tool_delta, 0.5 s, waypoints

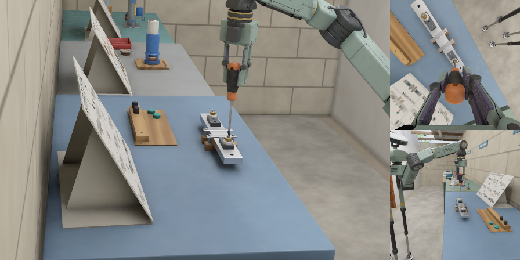R 133 446 1626, 0 100 -1, 92 0 -40, 30. Base. Camera 681, 2 35 94, 100 -7 0

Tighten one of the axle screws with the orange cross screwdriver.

R498497496500501421470 B500500500
